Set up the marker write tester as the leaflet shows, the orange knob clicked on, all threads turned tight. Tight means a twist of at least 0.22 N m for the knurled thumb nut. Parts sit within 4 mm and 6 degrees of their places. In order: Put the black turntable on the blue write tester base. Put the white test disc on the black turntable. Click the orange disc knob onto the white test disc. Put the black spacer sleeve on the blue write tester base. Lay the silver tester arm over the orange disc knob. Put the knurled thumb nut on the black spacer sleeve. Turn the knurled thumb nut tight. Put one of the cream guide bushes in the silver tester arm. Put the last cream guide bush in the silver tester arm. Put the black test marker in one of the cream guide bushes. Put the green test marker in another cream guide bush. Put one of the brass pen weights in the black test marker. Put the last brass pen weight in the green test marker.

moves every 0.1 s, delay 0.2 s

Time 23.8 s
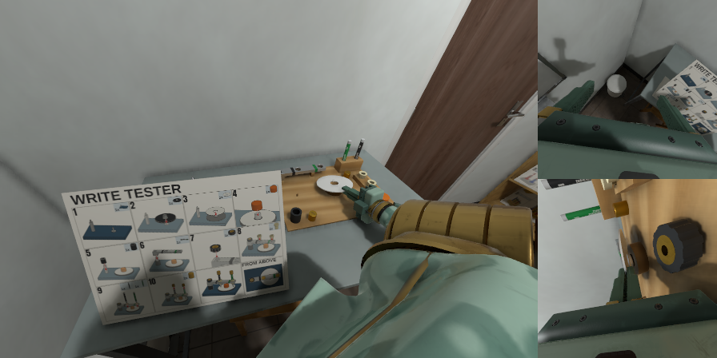C541 R569612369461524589510597478002e579607249 L383523214460572556578495562110e425516121 E457541

R485475501500494500500
R466481503500487501500
R453488505501483501500
R448492505501481501500
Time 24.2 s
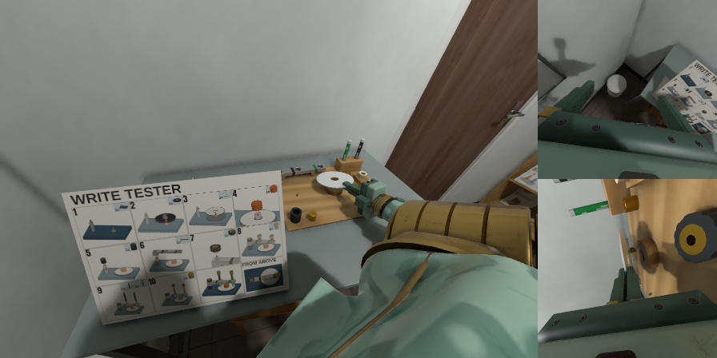C541 R566605369458525587511597478002e582606250 L383523214460572556578495562110e425516121 E457541

R448494504501480500500
R448494504500480500500
R448494504500480500500e504502536
R447494504500480501500
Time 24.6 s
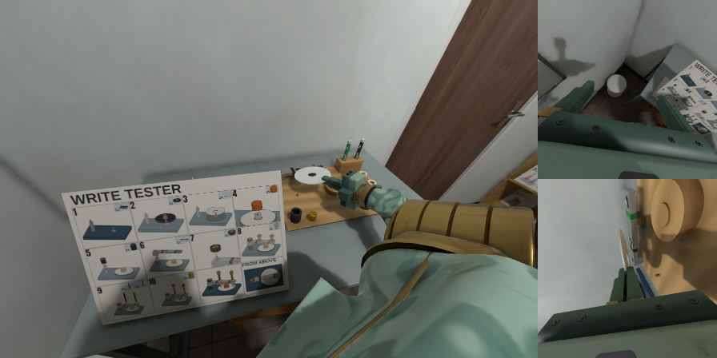C541 R546601371437524574515597482002e586606260 L383523214460573556578495562110e425516121 E457541

R446494504500481501500
R446493503500481500500
R445493503501481500500
R444493503501480501500
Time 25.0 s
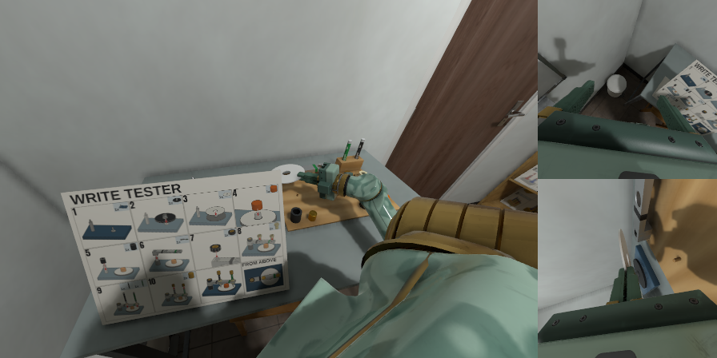C541 R524599372419523553519597487002e587606276 L383523213460573556578495562110e425516121 E457541

R444494504500481501500
R444493504500481500500
R448497503501481500500
R454504502501481500500
